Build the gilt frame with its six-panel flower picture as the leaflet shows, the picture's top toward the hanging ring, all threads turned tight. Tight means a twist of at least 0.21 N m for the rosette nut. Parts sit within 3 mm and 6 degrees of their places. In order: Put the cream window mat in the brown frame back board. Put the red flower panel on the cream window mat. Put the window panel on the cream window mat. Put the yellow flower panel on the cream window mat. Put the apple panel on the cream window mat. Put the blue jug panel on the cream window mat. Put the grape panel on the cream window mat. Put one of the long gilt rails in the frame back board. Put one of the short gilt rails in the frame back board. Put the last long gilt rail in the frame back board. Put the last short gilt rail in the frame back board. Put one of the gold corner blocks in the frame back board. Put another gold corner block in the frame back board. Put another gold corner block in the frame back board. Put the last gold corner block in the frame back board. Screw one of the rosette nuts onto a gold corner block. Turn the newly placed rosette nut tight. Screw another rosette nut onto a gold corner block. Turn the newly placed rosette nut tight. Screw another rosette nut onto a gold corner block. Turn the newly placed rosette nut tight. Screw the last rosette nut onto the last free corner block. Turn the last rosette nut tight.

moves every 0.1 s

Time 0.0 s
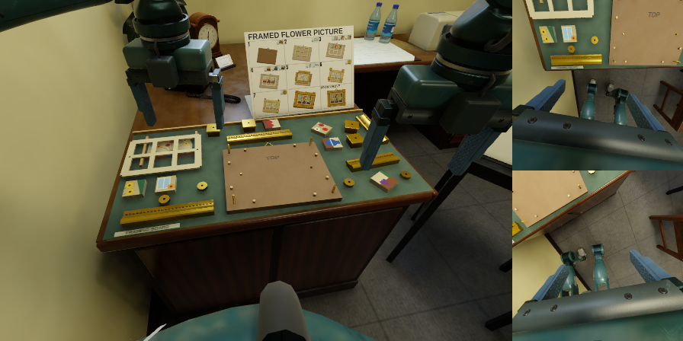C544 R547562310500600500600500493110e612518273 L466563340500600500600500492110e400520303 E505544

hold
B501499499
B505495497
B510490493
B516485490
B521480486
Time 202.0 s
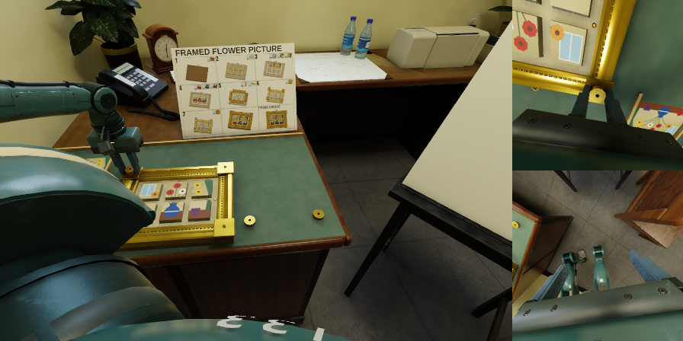C543 R583562269500600500580500440110e618519203 L410620374501600499400501494026e386537308 E537543

hold
L501500501500500500510
hold
hold
hold
hold
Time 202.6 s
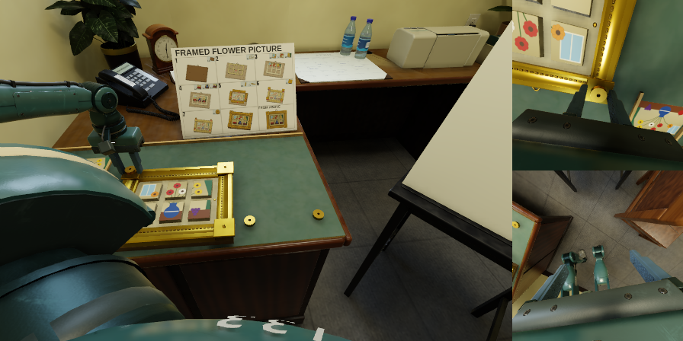C543 R583562269500600500580500440110e618519203 L410620374501600499400501494036e387537308 E537543

hold
hold
hold
L499499499
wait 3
L502491500
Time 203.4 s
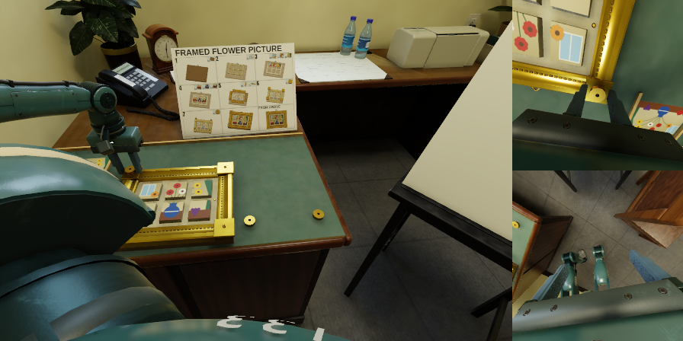C543 R583562269500600500580500440110e618519203 L410620374501600499400501494036e386537308 E537543

L506482499500499500504e496501494
L521484495501494500500
L538493491501489500500
L548499489500486500500
L552500488499485500500
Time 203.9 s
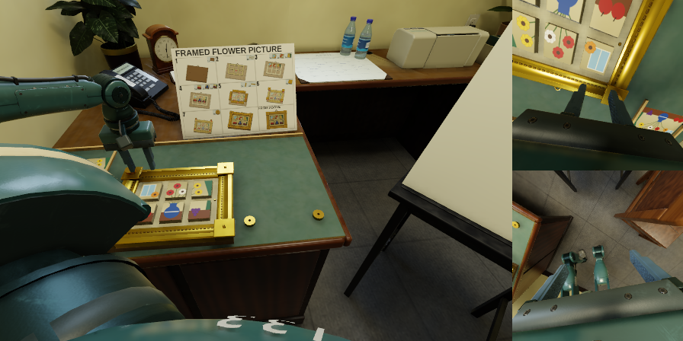C543 R583563269500600500580500440110e618519203 L423615371501600500402501481040e386538308 E537543

L553500488500484500500
L553501488500483500500
L553500488500483500500
L553500488500484500500
L553500488500484500500
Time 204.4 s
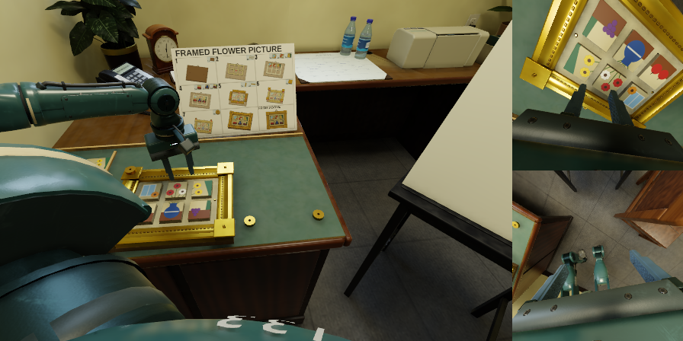C543 R583563269500600500580500440110e618519203 L451615364501600500411500454040e393542317 E537543

L553501488500484499500
L553500488500484499500
L553500488500483500500
L552500488500483500500
L553501488500484500500e536512524
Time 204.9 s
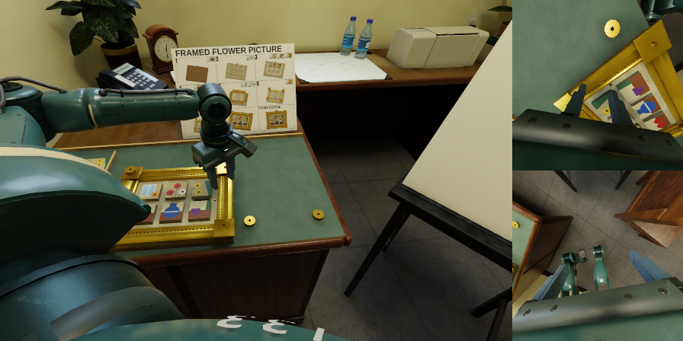C543 R583563269500600500580500440110e618519203 L478615357501600500428500430040e408550330 E537543

L553501487500484500500
L553500488500484500500
L552500488500483500500
L553500488500483500500
L553500487500484500500
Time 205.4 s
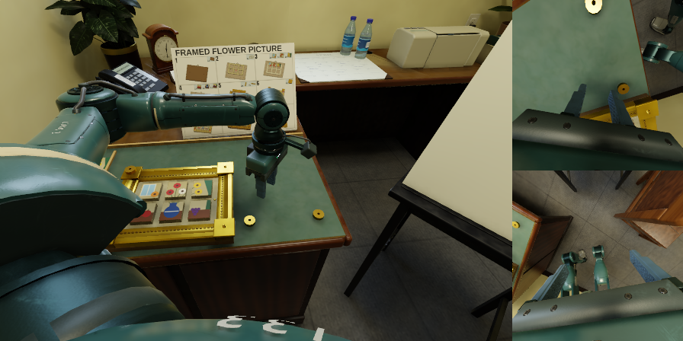C543 R583562269500600500580500440110e618519203 L505614351500600500452500412040e430556340 E537543

L553500488501484499500
L552500488501484499500e549505506
L550501488500485500500e549503503
L542506490500486500500
L531513492500489500500
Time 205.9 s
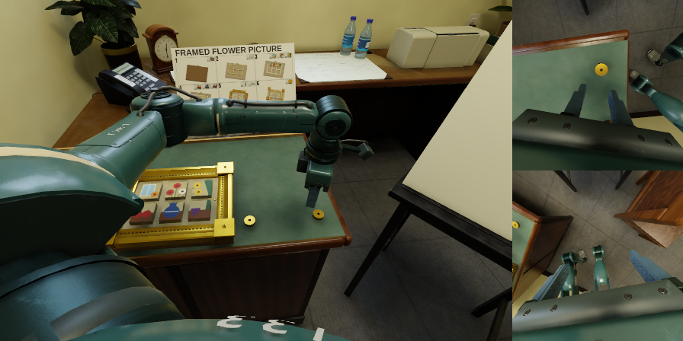C543 R583562269500600500580500440110e617519203 L531615344500600500477500403040e455560343 E537543

L517516496500493500500
L507515498
L501509500500499499500
hold
hold
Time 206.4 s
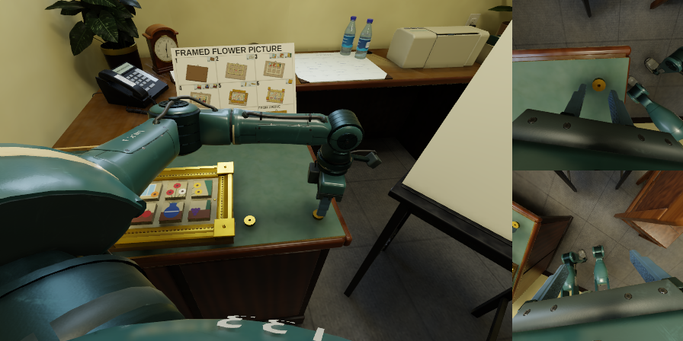C543 R583562269500600500580500440110e618519203 L535621343500600500484500401040e460563342 E537543

L500500500
L500502500
L500507499
L501514497500501499500
L501517497
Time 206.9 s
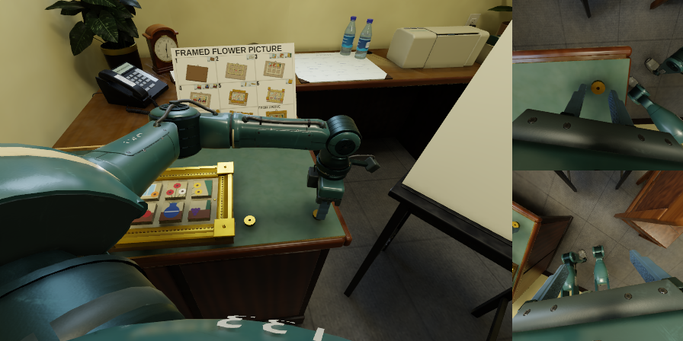C543 R583562269500600500580500440110e618519203 L536625343501600500483500401040e460564341 E537543

L500517499
L500514500
L500512500
L500507500
hold
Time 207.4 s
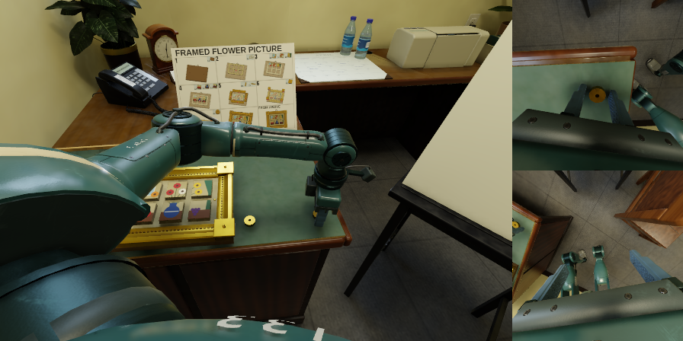C543 R583562269500600500580500440110e618519203 L536630343501600500483500401040e460567340 E537543

hold
L500500500500500500460
hold
hold
hold
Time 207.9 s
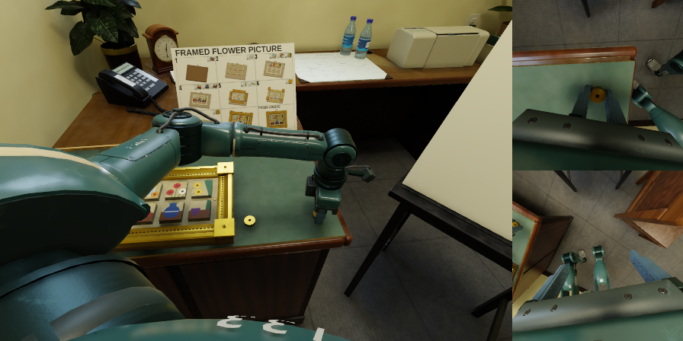C543 R583562269500600500580500440110e618519203 L536630343501600500483500401026e460567340 E537543

hold
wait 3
L500488500
L500476501500498500500
L497466503501485499500
L492465505500471499500e490485505
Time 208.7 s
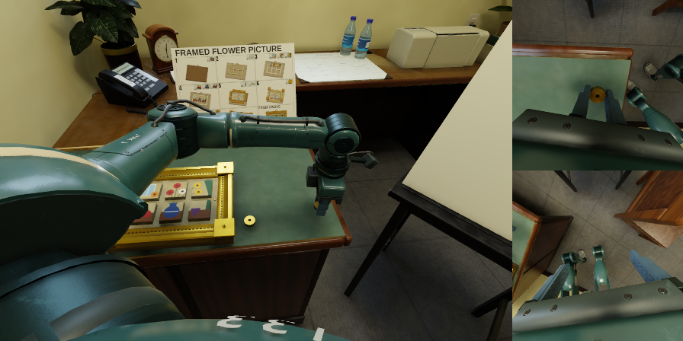C543 R583563269500600500580500440110e618519203 L535620343502600501497501400026e459564341 E537543

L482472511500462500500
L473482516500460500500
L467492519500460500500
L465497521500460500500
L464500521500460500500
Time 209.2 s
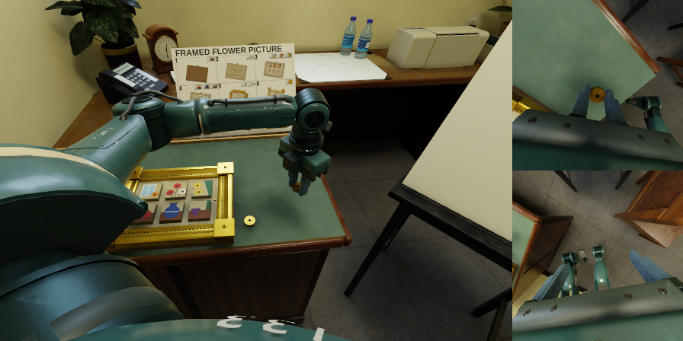C543 R583563269500600500580500440110e618519203 L520614352502600501563500422026e446561342 E537543

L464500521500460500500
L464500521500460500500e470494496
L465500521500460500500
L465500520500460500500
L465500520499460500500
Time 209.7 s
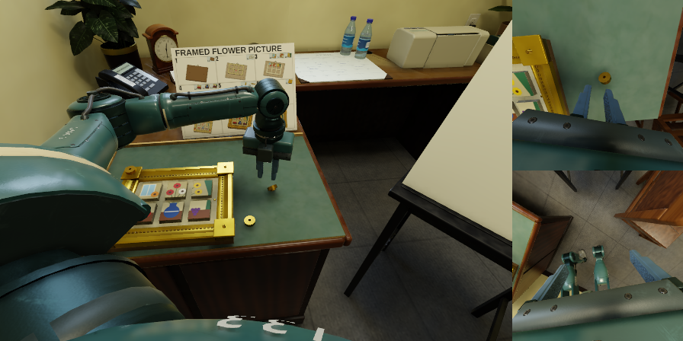C543 R583562269500600500580500440110e618519203 L502614363501600501599499484019e430559340 E537543

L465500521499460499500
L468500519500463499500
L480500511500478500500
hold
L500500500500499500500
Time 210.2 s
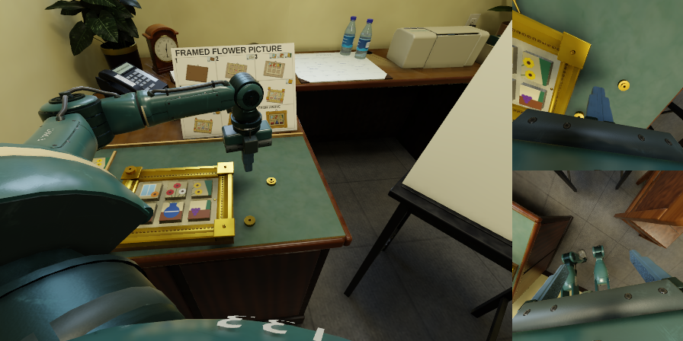C543 R583562269500600500580500440110e618519203 L491614369501600500597499525000e422558337 E537543

hold
hold
L500495500500500500540
L500491500500500500540
L500492500500500500540
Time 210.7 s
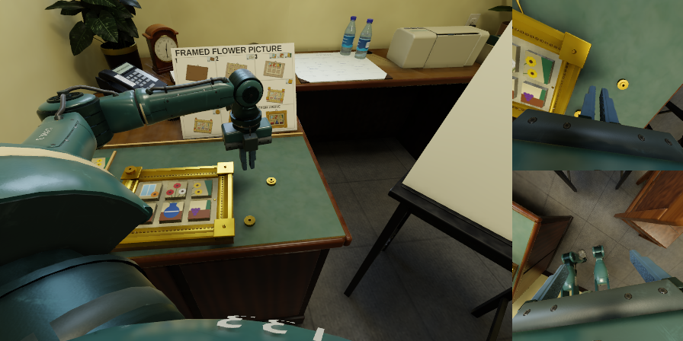C543 R583562269500600500580500440110e618519203 L491612369502600501597498525014e422557337 E537543

L500497500500500500540
L500500500500500500540
L500500500500500500533
hold
hold
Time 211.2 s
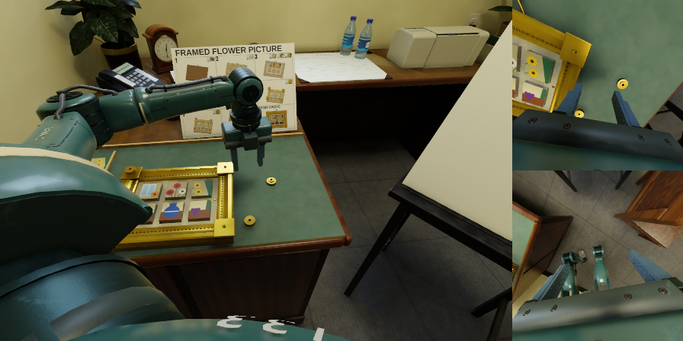C543 R583562269500600500580500440110e618519203 L491611369502600500597498526059e422557337 E537543

hold
hold
L510500502500498500481
L520500505500495500500
L530502507500493501500
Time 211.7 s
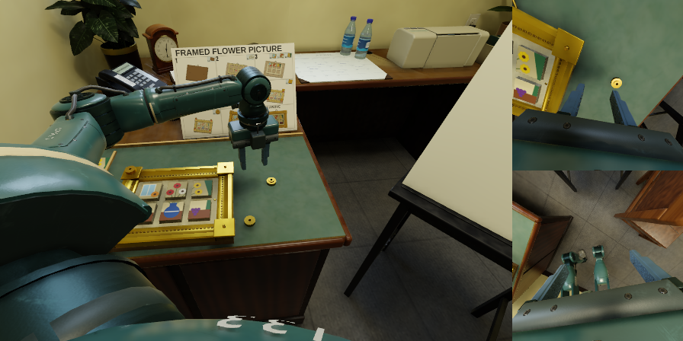C543 R583562269500600500580500440110e618519203 L496611371501600500595498530042e425558338 E537543

L535505508500491501500
L531512507500491501500
L521519505500492501500
L510522502
L503518501500498500500
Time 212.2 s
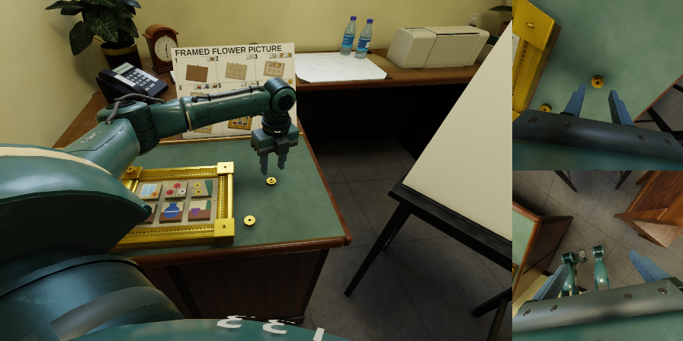C543 R583562269500600500580500440110e618519203 L508619373500600500591500541041e439563341 E537543

L500510500
hold
hold
hold
L500508501500503499500
L499516501500506499500
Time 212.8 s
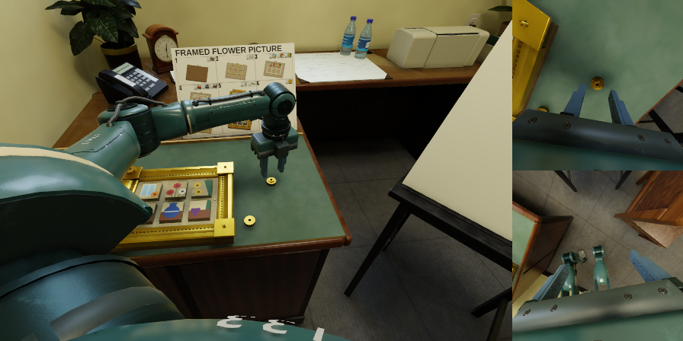C543 R583562269500600500580500440110e618519203 L508621373500600500592500540041e439564341 E537543

L499519500500506499500
L500518500500504499500
L500516500
L500513500500501500500
L500508500
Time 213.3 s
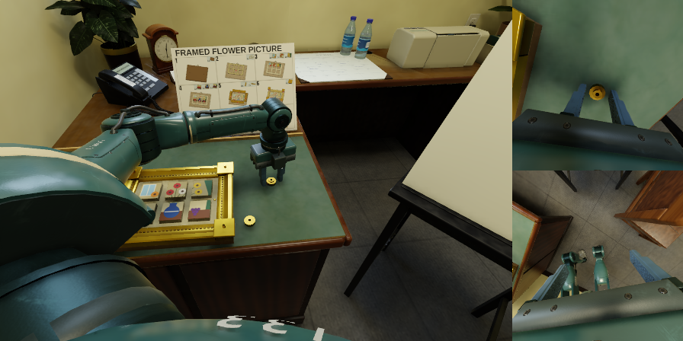C543 R583562269500600500580500440110e618519203 L508630373501600500594499534041e440567339 E537543

hold
hold
L500501501500500500460
hold
hold
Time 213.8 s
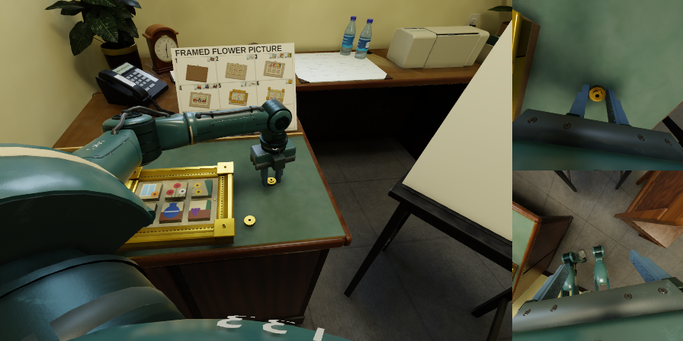C543 R583562269500600500580500440110e618519203 L508631374501600500594499534027e440567339 E537543

hold
hold
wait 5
L500490500
L499478500500498500500e496489503
L496465501500487500500e492485503
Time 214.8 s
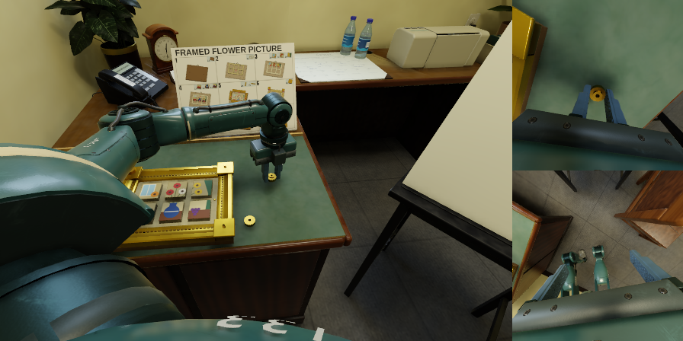C543 R583562269500600500580500440110e618519203 L507625373501600500593499537026e439566340 E537543

L489461502500474500500e487484502
L475469505500466500500
L461480507500463500500
L453492509500462500500
L452497509499462500500
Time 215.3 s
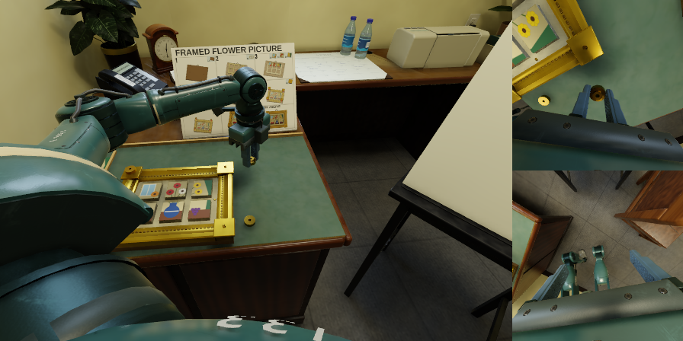C543 R583562269500600500580500440110e618519203 L491613377501600501554499584026e427559338 E537543

L455500508499465500500
L460500507500469500500
L472504505500478500500
L485507503500486500500
L494507501
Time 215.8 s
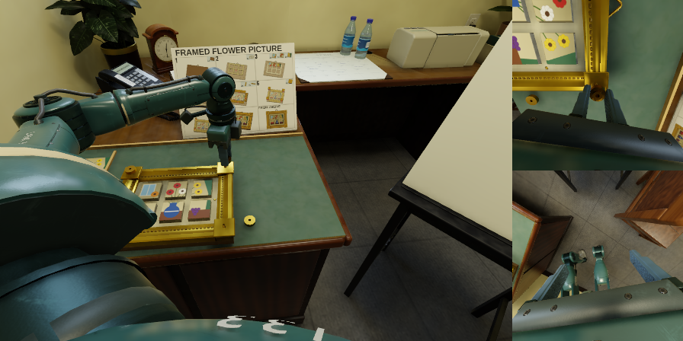C543 R583562269500600500580500440110e618519203 L476615380502600500515500599026e415557333 E537543

hold
L499500500500500500500
L500500500
hold
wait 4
L510497497
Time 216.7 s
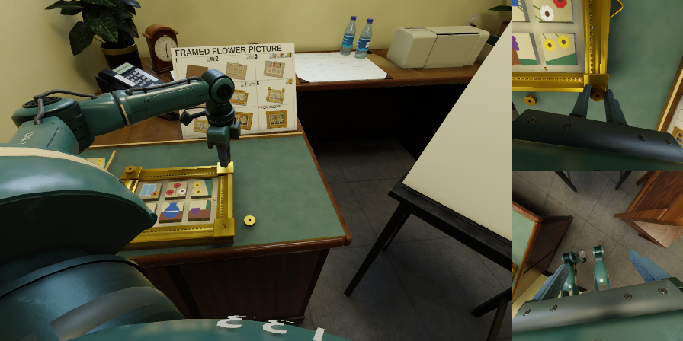C543 R583562269500600500580500440110e618519203 L475616380501600500514500599026e415557333 E537543

L520495493500501500500
L532496489500506500500
L539500486500512501500e524505510
L544504485500516501500e528507510
L545506484500518500500e531508510
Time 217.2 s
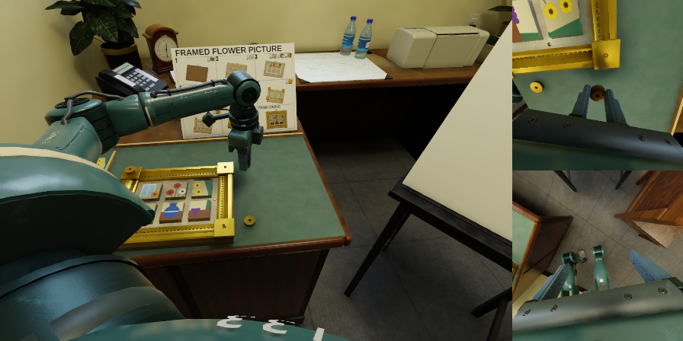C543 R583562269500600500580500440110e618519203 L492615374501600500529500596026e425560337 E537543

L546508483500518500500e534509509
L546507484500519500500
L546507484500519500500
L544509484500518500500
L535514488500514500500
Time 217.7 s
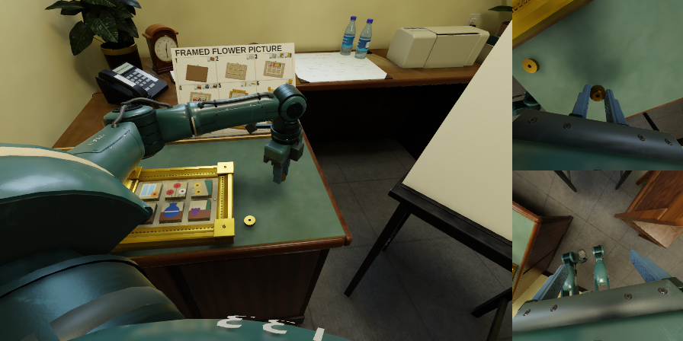C543 R583562269500600500580500440110e618519203 L515619365500600500558500581026e443565341 E537543

L523519492500510500500
L511522496
L504522498
L500518499
L499513500500500500515
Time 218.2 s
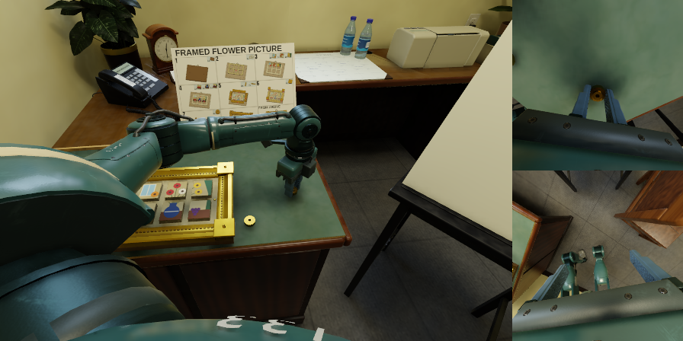C543 R583562269500600500580500440110e618519203 L521629363500600500565500576026e449569340 E537543

hold
L500502500
hold
L500501500499500499500
L500497500496500496500
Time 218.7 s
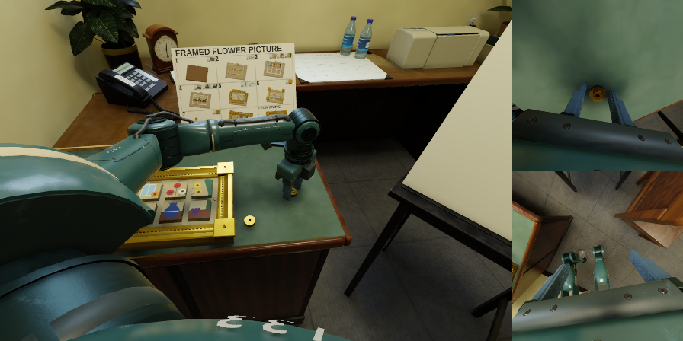C543 R583562269500600500580500440110e618519203 L521631363501600500566500576040e449570340 E537543

L499493501493500492500
L498491502489500487500
L497492502486500483500
L497494502483500481500
L498495501482500479500e484504496
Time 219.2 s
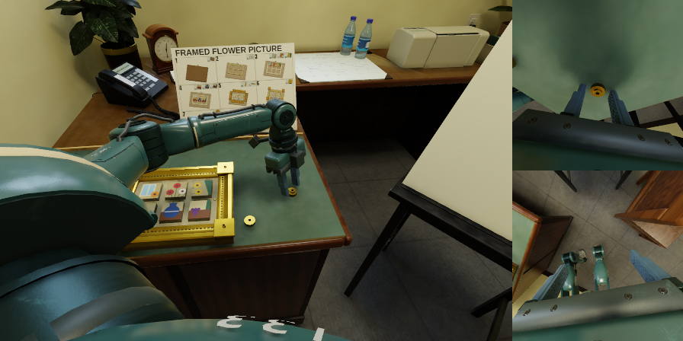C543 R583562269500600500580500440110e618519203 L520627364524595479566500575041e441571338 E537543

L498495501481500478500
L497495502481500478500
L498497502482500479500
L499498501484500481500
L498499501487500485500
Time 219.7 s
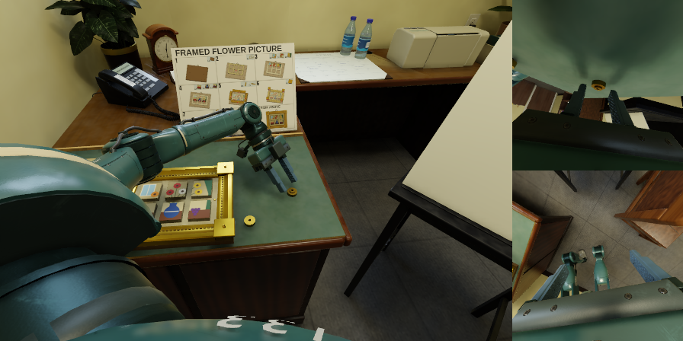C543 R583562269500600500580500440110e618519203 L519625365555568452566500575041e439576335 E537543

L498500501490500488500
hold
L500500499498500498500
hold
L500500500
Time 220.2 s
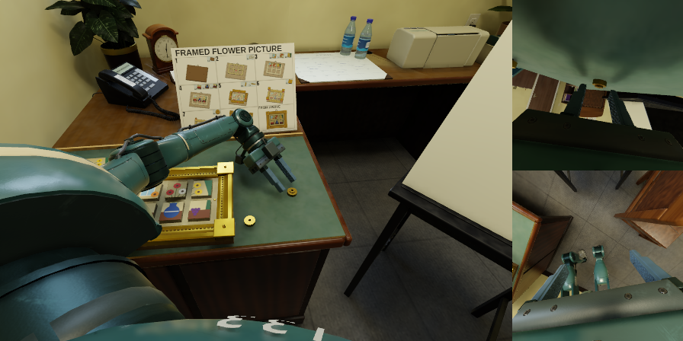C543 R583562269500600500580500440110e618519203 L519625365562557446566500576041e441579335 E537543

hold
L501501500
L504503498
L506505496500499500500
L507506495
L506506496501499501500
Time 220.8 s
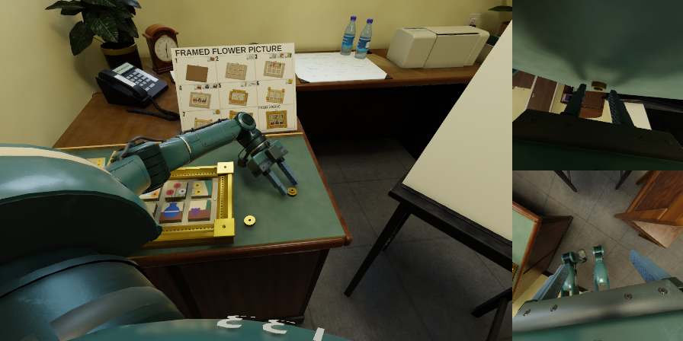C543 R583562269500600500580500440110e618519203 L521627363562557447565500576041e442580334 E537543

L506506496
L504505497500499500500
L502503498
hold
hold
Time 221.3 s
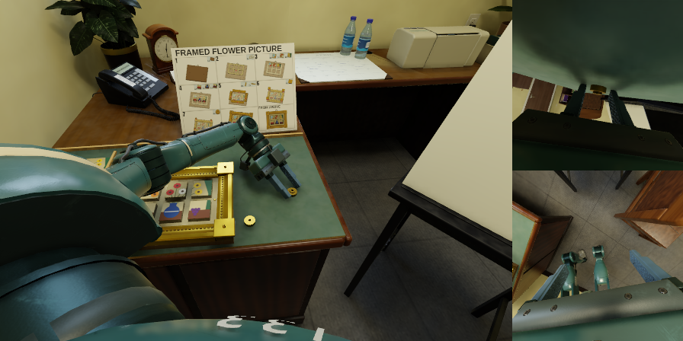C543 R583562269500600500580500440110e618519203 L523628362563558448564500577041e442581334 E537543

L500500500500500500460
hold
hold
hold
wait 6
L500495500
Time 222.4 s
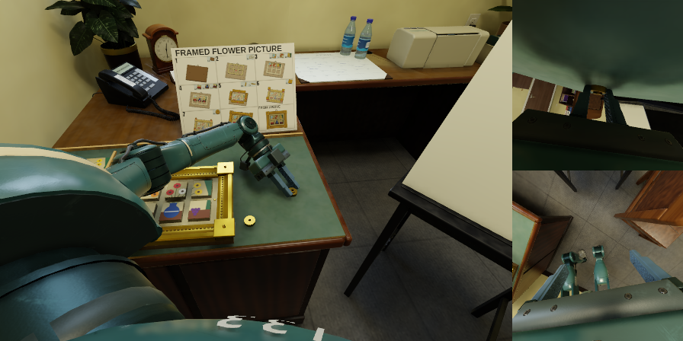C543 R583562269500600500580500440110e618519203 L523628362563558448564500577025e442581334 E537543

L500490500501500501500
L501486500505500505500
L501487500508500510500
L501491500512500515500
L500496500515500518500
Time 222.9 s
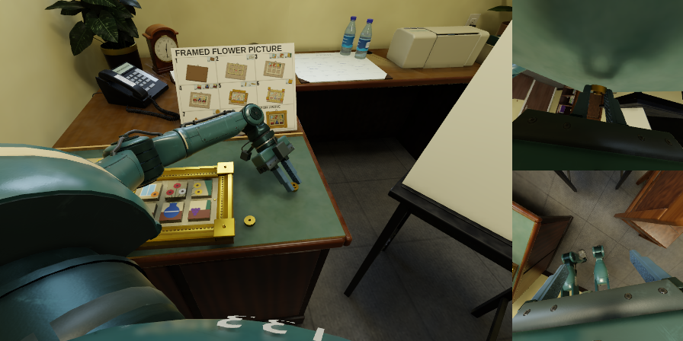C543 R583562269500600500580500440110e618519203 L523623362554570454564500577025e439576335 E537543

L500500500518500521500
L500501500519500524500
L501502500521500526500e516483510
L501502500522500527500
L500502500523500527500
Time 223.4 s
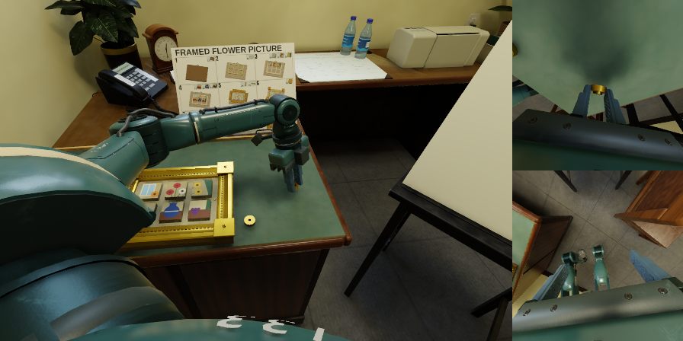C543 R583562269500600500580500440110e618519203 L523624362517597485564500577025e444568340 E537543

L500501500523500527500
L500501501522500527500
L500501501521500525500
L500502500519500523500e538496497
L499503500516500520500
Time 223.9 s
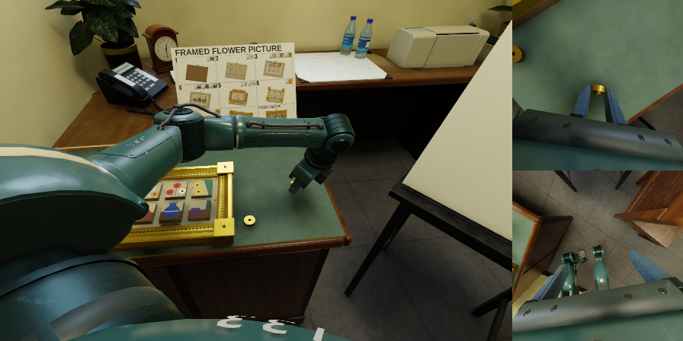C543 R583562269500600500580500440110e618519203 L523625362473593523564500577025e463565340 E537543

L500504500513500517500
L500505500511500513500
L500505500506500507500
L499505500502500503500
L499504500
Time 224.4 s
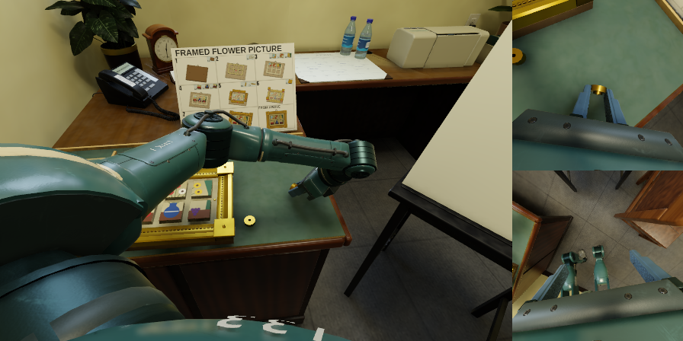C543 R583562269500600500580500440110e618519203 L523627363455581537564500577025e473567338 E537543

hold
hold
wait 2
L500501500
L500502500
L500503500
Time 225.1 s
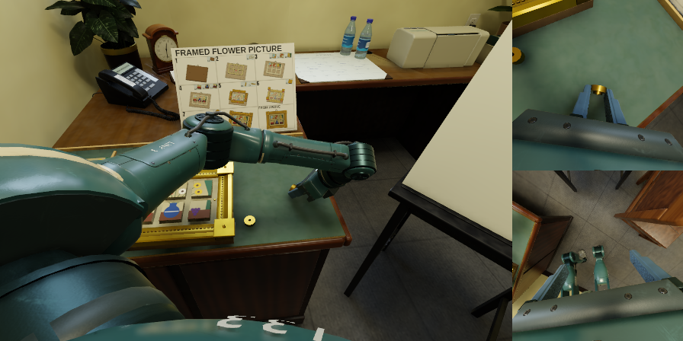C543 R583562269500600500580500440110e618519203 L523628362455581537564500577025e473567338 E537543

L501503500
hold
L500501500500500500518
hold
hold
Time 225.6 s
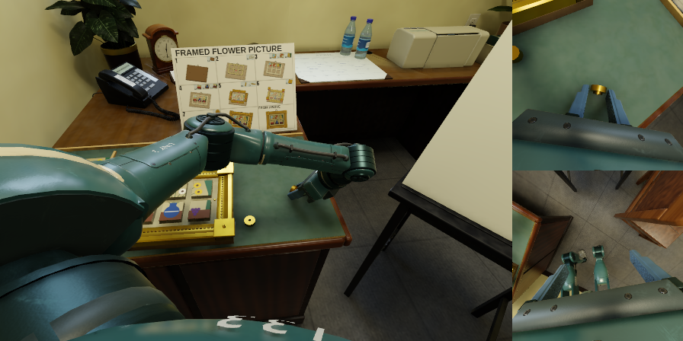C543 R583562269500600500580500440110e618519203 L523629362455581537564500577036e474568337 E537543

hold
L500499500499500499500
L499496501497500495500
L499493501493500491500
L498492502490500488500
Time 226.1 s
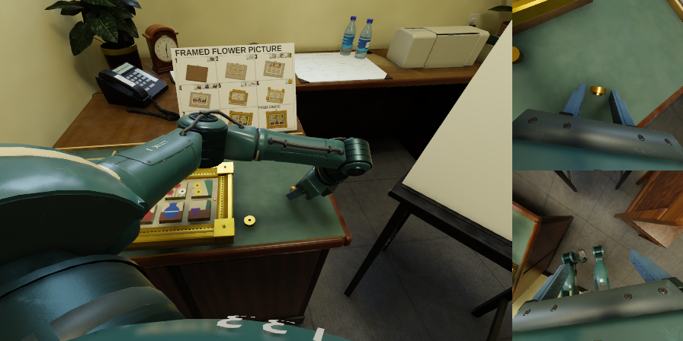C543 R583562269500600500580500440110e618519203 L522628363461586533564500577043e470567339 E537543

L498494502487500485500
L497496502485500482500e465496506
L497496502483500480500e464496505
L497496503482500478500
L497497503481500477500
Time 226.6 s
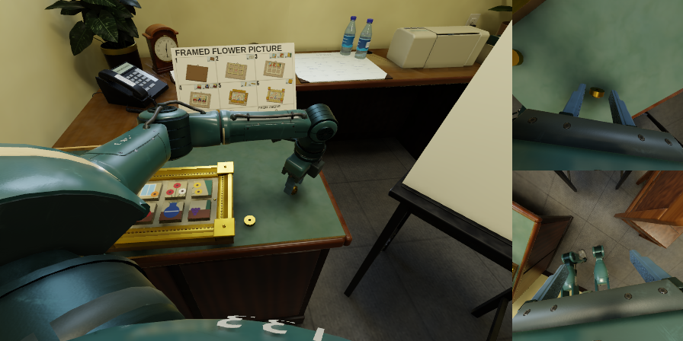C543 R583562269500600500580500440110e618519203 L521625364491599507564500577043e453565341 E537543

L496498503480500476500
L497498502479500475500
L497498502479500475500
L497498502480500476500
L497499503481500477500
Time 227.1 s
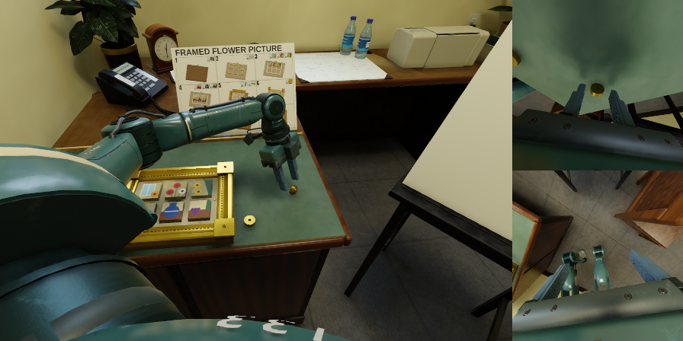C543 R583562269500600500580500440110e618519203 L520623365533590471564500577043e439570338 E537543

L498500502483500478500
L498501501484500481500
L498501501486500483500
L499501501488500486500
L499501500491500489500
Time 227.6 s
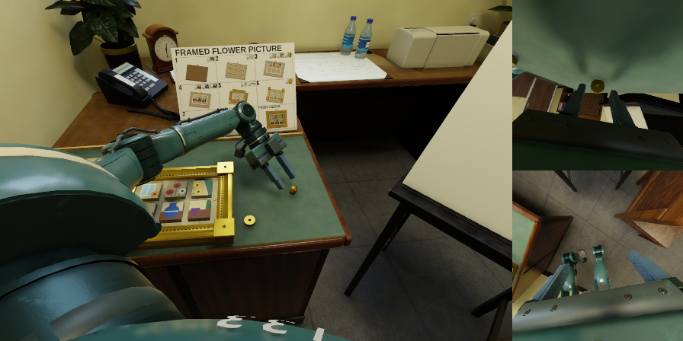C543 R583562269500600500580500440110e618519203 L519623366559563450564500577043e439576335 E537543

L500501500495500493500
L499500500
hold
L500500500
L501501500
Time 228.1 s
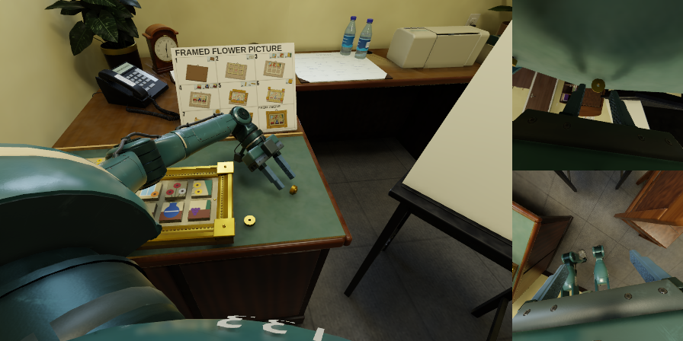C543 R583562269500600500580500440110e618519203 L518623366563557448564499577043e440578335 E537543

L503504497500500501500
L506507495
L508509494
L508508494
L506507495500500501500
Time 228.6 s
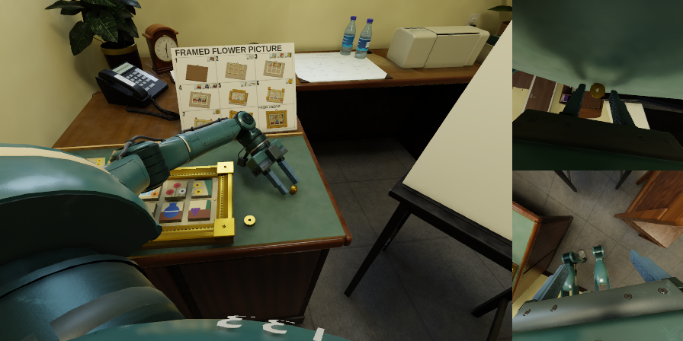C543 R583562269500600500580500440110e618519203 L521627364563558448564500577043e441580334 E537543

L504506496
hold
L501502499
hold
L500500500500500500460
